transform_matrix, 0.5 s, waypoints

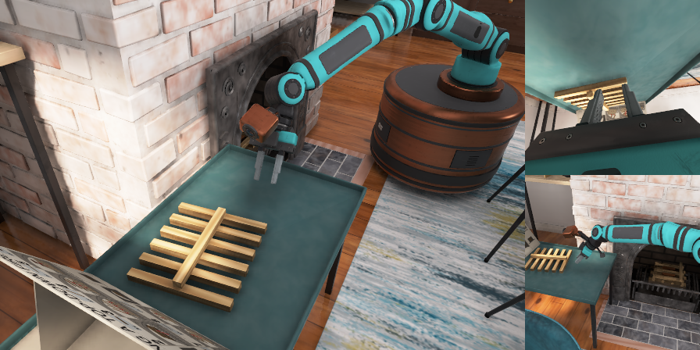R -118 -1204 535, 24 -57 -79, 92 39 0, 34. Base. Camera 339 -1784 1100, -50 62 -60, 76 65 3
matrix: -0.308 0.922 0.236 -0.118 0.726 0.387 -0.568 -1.204 -0.615 -0.004 -0.789 0.535; gripper: 0.034
base: 0.000 0.000 0.000

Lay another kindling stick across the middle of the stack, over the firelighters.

matrix: -0.306 0.922 0.235 -0.119 0.726 0.386 -0.569 -1.203 -0.616 -0.004 -0.788 0.535
base: -0.009 -0.056 -0.003
